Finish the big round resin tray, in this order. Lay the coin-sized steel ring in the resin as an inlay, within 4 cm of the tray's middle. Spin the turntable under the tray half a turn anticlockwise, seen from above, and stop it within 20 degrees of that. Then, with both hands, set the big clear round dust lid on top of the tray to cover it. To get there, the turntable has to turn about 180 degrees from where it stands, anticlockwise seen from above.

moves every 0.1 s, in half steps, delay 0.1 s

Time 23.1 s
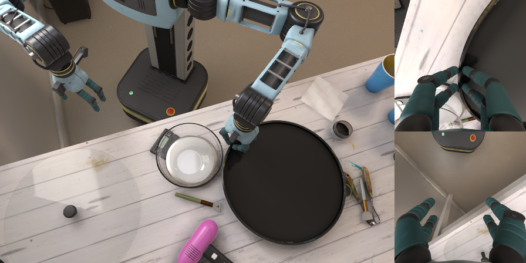C569 R422682346501600493594497467087t519449631i519552631m481552631r481448631e368647402 L536687317500600500577500436007t518512632i519489631m481488631r481511631e574641383

R469516486469450503500t500512500i500488500m500488500r500512500 L489404523486552499500t500516500r500517500
R469518486467450507500t500512500i500489500m500489500r500511500 L474398522480568496500t500508500r500510500
R471518486467450508500t500512500i500489500m500489500r500511500 L457406517477580493500t500502500
R473518487466450510500t500512500i500488500m500488500r500512500e461530540 L441420507477584489500r500501500
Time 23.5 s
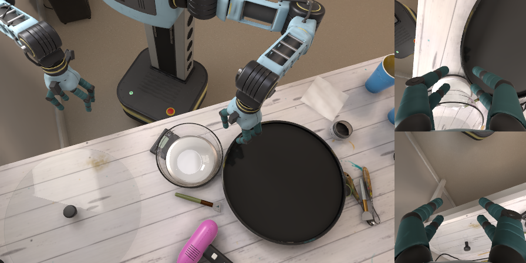C569 R416684343504597475600495498059t519464631i519539631m481539631r481461631e360648408 L534672321499600491556493417042t518530631i519471631m481472631r481529631e575640386

R474518490464450514500t500511500i500488500m500488500r500512500e462530543 L426438497475586486500
R476520491464450516500t500505500i500489500m500489500r500511500e464524544 L413452487474586483500
R477520493463452518500t500504500i500494500m500494500r500506500 L397466479474584479500
R479520494462454520500i500497499m500497499r500503499 L384478472473582476500
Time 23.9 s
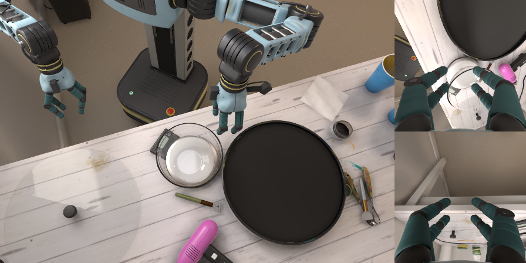C569 R412688340507590456595506529034t519476631i519526632m481526632r481474632e353653415 L522659320499597476505476403044t518530631i519470631m481470631r481530631e573640379

R480520496463456524500t500507499i500493498m500493498r500507498 L375490464473580475500
R480518496462456526500t500501500i500498500m500498500r500502500 L367498455474578473500e433492414
R484518498463458529500 L363508449475572471500
R486520499462460530500 L362514446475568471500
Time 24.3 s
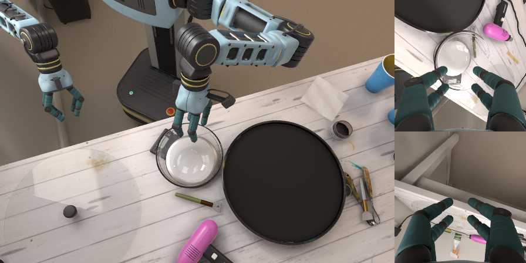C569 R408691338510579439581529551024t519481631i519521630m481521630r481479630e347656424 L500657313498593462453466418044t518530631i519470631m481470631r481530631e562640363

R487520499462462532500 L365522445477562472500
R489520500462464532500t500499500 L365528443478558474500
R489520502461466534500 L368534442479552472500
R490522503460468536500 L369538440479548472500
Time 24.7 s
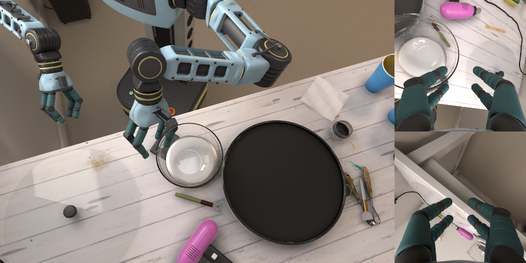C569 R406695337513565425558556558027t519478631i519522631m481522631r481478631e344658431 L475660302497587451420469449044t518530631i519470631m481470631r481530631e545639349

R494520504459470538500 L370542438480544475500
R499518504462474537500 L373544435480542475500
R499518504465478536500 L377548435482538476500
R499516504467482534500 L382550434482536476500
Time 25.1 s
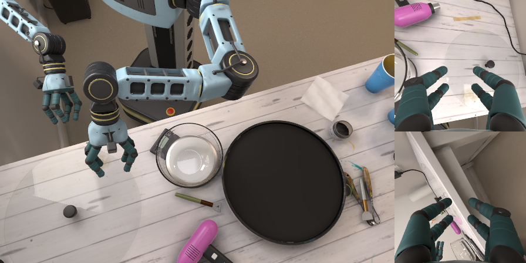C569 R405698337515548414531580550028t519478631i519522631m481522631r481478631e342662438 L451667291497582443405480477044t518530631i519470631m481470631r481530631e525640341

R500514504471484531500 L393552439485530479500
R503512503472486528500 L404550443486526482500
R504510500476490523500 L423546450488522487500
R505508498479492520500 L437542458489516489500
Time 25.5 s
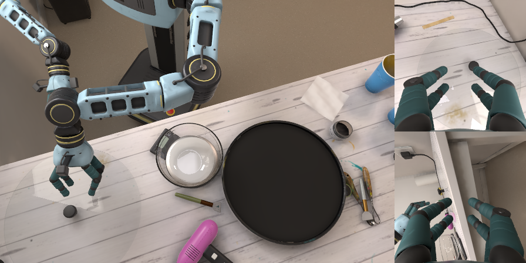C569 R405701337516534408509593536028t519478631i519522631m481522631r481478631e343667441 L431676279497578437400494498044t518530631i519470631m481470631r481530631e505642339

R506506496485494516500 L457538466492512493500
R505504493489496513500 L473532475
R505502493 L489520483496504500500
L499510491
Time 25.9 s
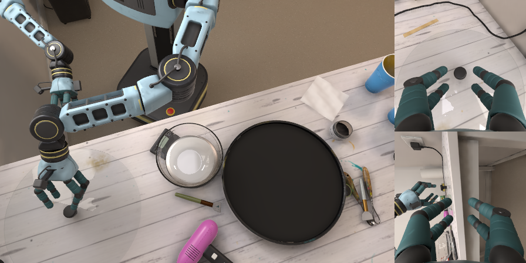C569 R405702336517527405497596526028t519478631i519522631m481522631r481478631e344671442 L421683272496575434400500507044t518530631i519470631m481470631r481530631e493644341

hold
hold
hold
hold
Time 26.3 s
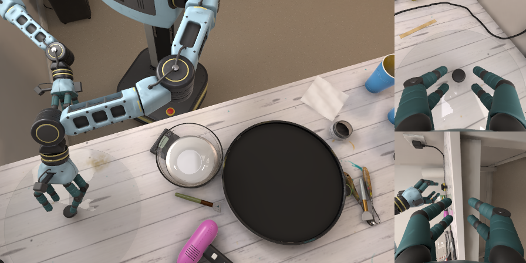C569 R406702335517526405496597525028t519478631i519522631m481522631r481478631e344671441 L421685271495574433400500507044t518530631i519470631m481470631r481530631e492645341

hold
R501498503
L504500501
R501496503
hold
R502498501
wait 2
L502510490
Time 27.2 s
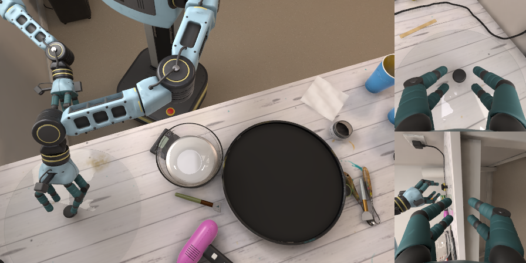C569 R406702335517526405496597525028t519478631i519522631m481522631r481478631e344671441 L421685271495574433400500507044t518530631i519470631m481470631r481530631e493645341

L502522477
L502534467
L502536467
L500532472498500499500
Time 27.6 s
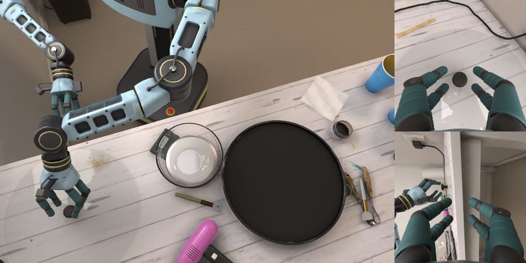C569 R406702335517526405496597525028t519478631i519522631m481522631r481478631e344671441 L421688267495575434400500507044t518530631i519470631m481470631r481530631e490646342

L502524479
L501514487
hold
L502500501
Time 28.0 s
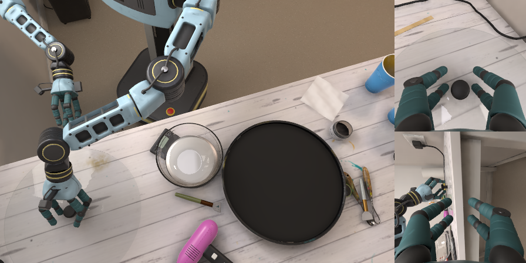C569 R406702335517526405496597525028t519478631i519522631m481522631r481478631e344671441 L421694263496574433400500507044t518530631i519470631m481470631r481530631e486649343

hold
hold
L502500501t500495500i500505500m500505500r500495500
hold
L502500501t500495500i500505500m500505500r500495500
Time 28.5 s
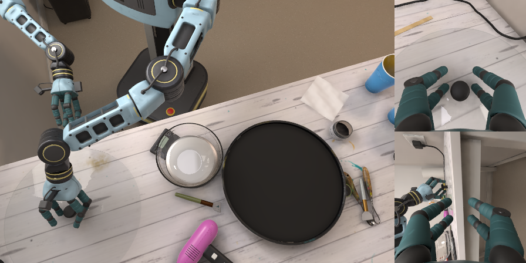C569 R406702335517526405496597525028t519478631i519522631m481522631r481478631e344671441 L421694262495574433400500507040t518528631i519471631m481472631r481528631e486649343

L502500501t500495500i500505500m500505500r500495500
L503500499t500495500i500505500m500505500r500495500
L501502498t500495500i500505500m500505500r500495500
Lt500495500i500505500m500505500r500495500
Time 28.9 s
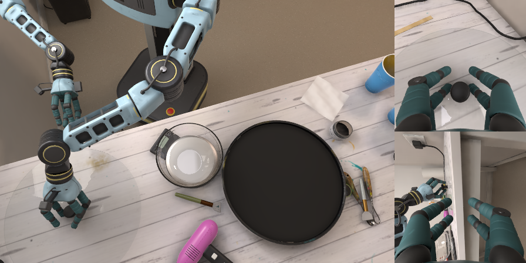C569 R406702335517526405496597525028t519478631i519522631m481522631r481478631e344671441 L421694262496574433400500507028t518522631i519477631m481478631r481522631e486649344

Lt500495500i500505500m500505500r500495500
L501500503t500495500i500505500m500505500r500495500
Lt500495500i500505500m500505500r500495500
Lt500495500i500505500m500505500r500495500
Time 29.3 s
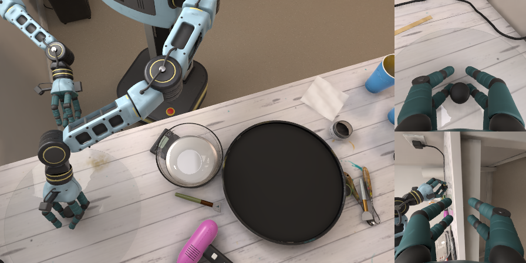C569 R406702335517526405496597525028t519478631i519522631m481522631r481478631e344671441 L421695262495574433400500507017t518516631i519482631m481483631r481517631e485649344

Lt500495500i500505500m500501500r500495500
Li500505500r500499500
Lt500498499i500502499m500504499r500497499
Lt500496498i500506498m500510497r500492497
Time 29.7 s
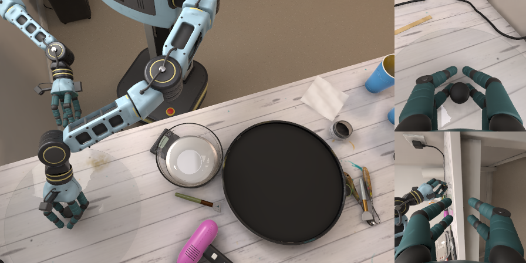C569 R406702335517526405496597525028t519478631i519522631m481522631r481478631e344671441 L421695262495574433400500507006t518511631i519488631m481484632r481515632e485649344

L501498509t500493496i500511495m500515494r500486494
R503500499 L496500520t500492496i500513494m500517493r500483493
R501500496499500502500 L489500539m500516493r500484493
L484498558t500498499i500504498m500512495r500489495
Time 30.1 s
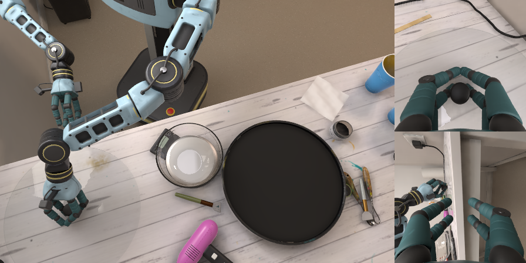C569 R406702335517526405496597525028t519478631i519522631m481522631r481478631e344671441 L420695264495574433400500507000t518506628i519494628m481487630r481512631e486649344

R504500491 L482498564t500503501i500496501m500504499r500497499
R505500481 L484498558
R508498469 L488498541t500502501
R508498462 Lt500497499i500504498m500510496r500490496
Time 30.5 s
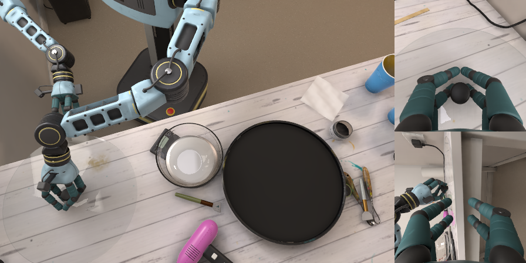C569 R406702332517526405495597525028t519478631i519522631m481522631r481478631e345671439 L417695274495574433400500507001t518508629i519491629m481486631r481513631e489649342

R510498463 Lt500493497i500510495m500516493r500484493
R509498471
R505498481 L503498503i500508497
Lt500501501i500499501m500506498r500494498
